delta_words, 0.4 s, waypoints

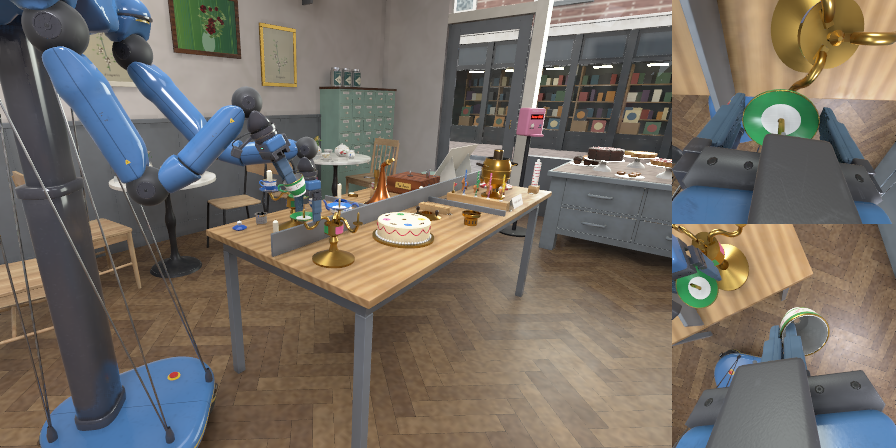R -126 207 1024, 43 89 14, 52 -12 -85, 7. L -93 376 1253, 1 100 0, 62 0 -78, 93. Base. Camera 555, 0 31 95, 100 -1 0

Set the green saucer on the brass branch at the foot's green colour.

R left 1 up 1 tipaway 0 close 1 L down 1 tipaway 0 open 1 B500500500
